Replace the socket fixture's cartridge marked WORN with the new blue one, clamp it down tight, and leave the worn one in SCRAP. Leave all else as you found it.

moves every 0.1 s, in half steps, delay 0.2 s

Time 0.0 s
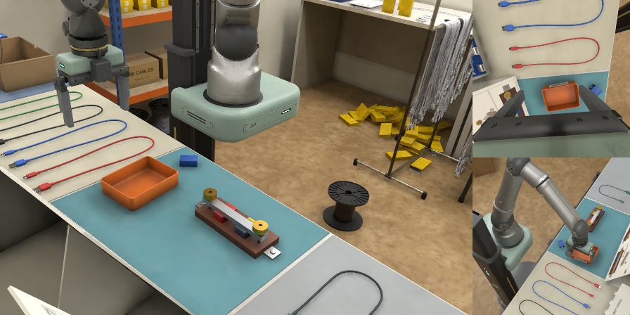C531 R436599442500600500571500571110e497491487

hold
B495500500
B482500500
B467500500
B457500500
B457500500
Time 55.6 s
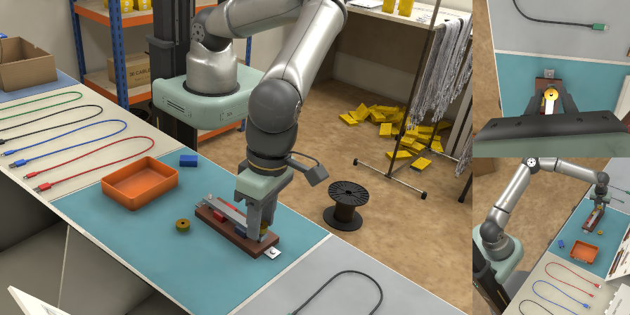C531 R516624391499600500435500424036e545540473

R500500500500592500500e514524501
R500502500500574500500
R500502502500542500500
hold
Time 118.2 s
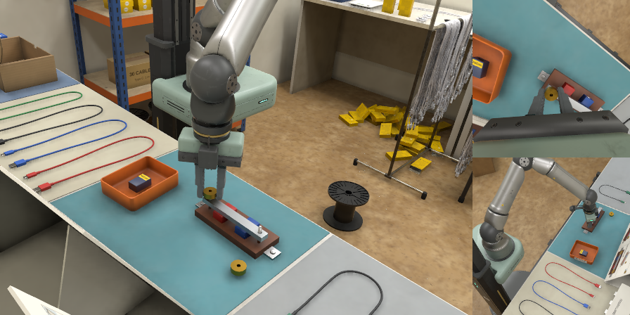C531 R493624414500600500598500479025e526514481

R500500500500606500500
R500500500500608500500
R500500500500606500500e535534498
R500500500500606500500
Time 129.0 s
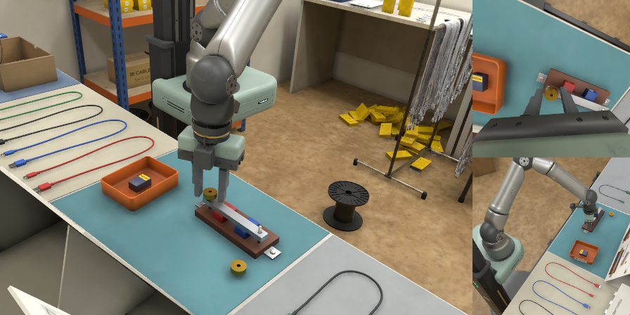C531 R494624414500600500598500479036e528515481

R500500500500394500500
R500498500500394500500
R500498500500394500500e467486500
R500500500500394500500
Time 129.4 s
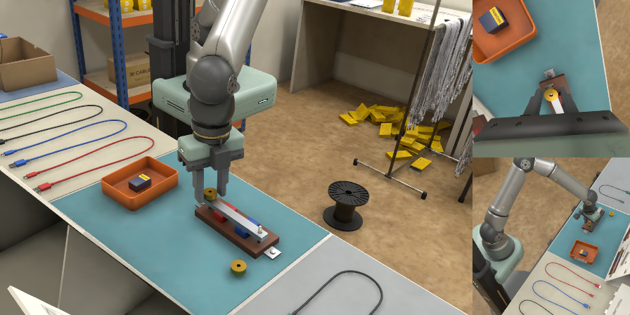C531 R494624414501600500581500558036e519510480

R500500500500394500500
R500500500500394500500
R500500500500396500500
R500500500500412500500e475492500
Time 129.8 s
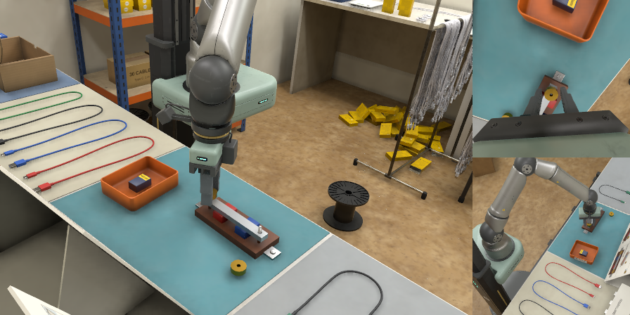C531 R493624414500600500512499599036e511507480

R500500500498436500500
R500500500500464500500
hold
hold
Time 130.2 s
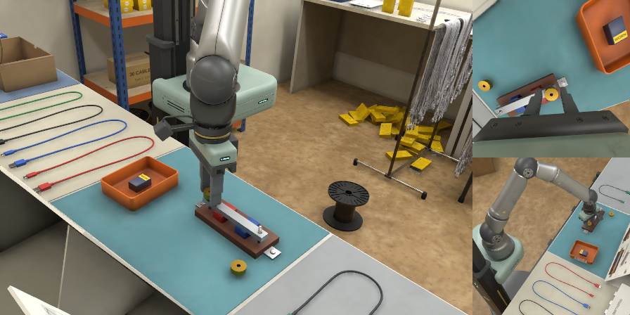C531 R494624414500600500454500589036e505505480

R500500500500514500464
R500500500500534500500
R502500500500564500500
R502502500500592500500
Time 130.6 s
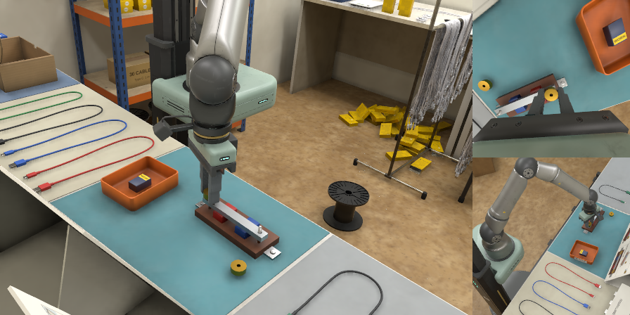C531 R493624414500600501460499591025e504505480

R502502500500604500500e541510502
R502502500500606500500
R502502500500606500500
R500502500500608500500
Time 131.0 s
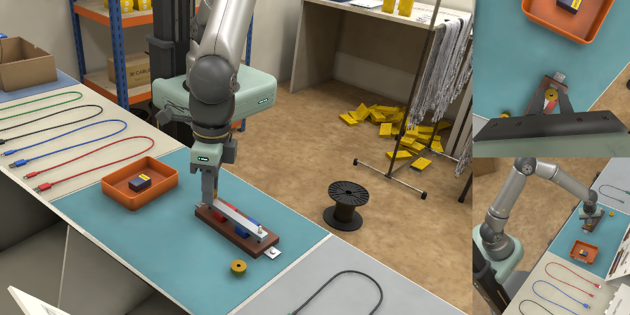C531 R493624414500600500528499596025e511507480

R500502500500608500500e543518502
R500502500500606500500
R500502500500606500500
R500502500500606500500e543524500
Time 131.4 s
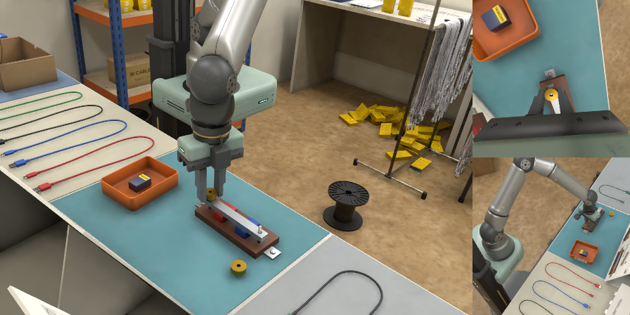C531 R493624414501600500590500544025e519510481

R500502500500606500500
R500502500500606500500
R500502500500606500500
R500502500500608500500e542534498
